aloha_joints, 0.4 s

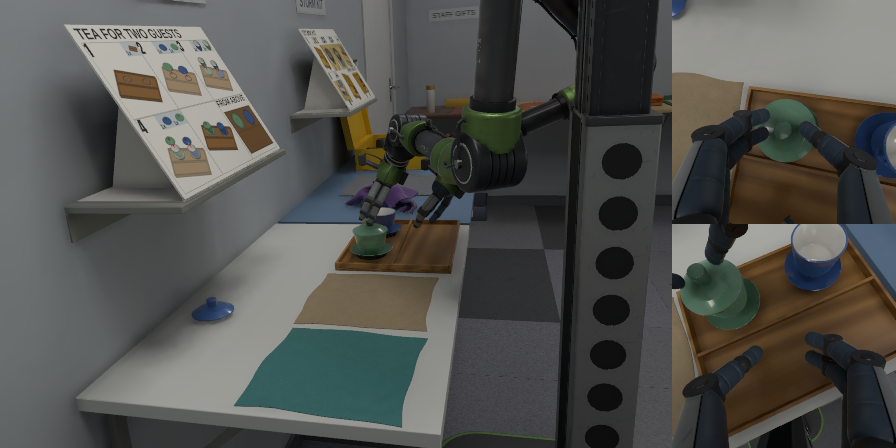R joints -12 -53 123 41 -29 80, 253 -192 87, 52 -19 -83, -34 -94 0, 46, tips 0 -32 145, 12 31 147, -12 30 147. L joints -60 0 98 -7 -59 143, 382 -143 110, 46 17 -87, 8 -98 -16, 32, tips 0 25 146, 12 -24 147, -12 -24 147. Torso joints 738. Base. Camera 93 1190 511, 26 -92 -29, -97 -25 -7
[-1.046, 0.005, 1.705, -0.117, -1.022, 2.502, 0.25, 0.000, 0.025, 0.146, 0.012, -0.024, 0.147, -0.012, -0.024, 0.147, -0.203, -0.925, 2.149, 0.721, -0.504, 1.391, 0.36, 0.000, -0.032, 0.145, 0.012, 0.031, 0.147, -0.012, 0.030, 0.147, 0.738, 0.000, 0.000, 0.000]

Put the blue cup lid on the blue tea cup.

[-0.881, -0.067, 1.828, 0.000, -1.051, 2.297, 0.25, 0.000, 0.024, 0.146, 0.012, -0.023, 0.147, -0.012, -0.024, 0.147, -0.214, -0.926, 2.152, 0.710, -0.498, 1.408, 0.36, 0.000, -0.032, 0.145, 0.012, 0.031, 0.147, -0.012, 0.031, 0.147, 0.738, 0.000, 0.000, 0.000]
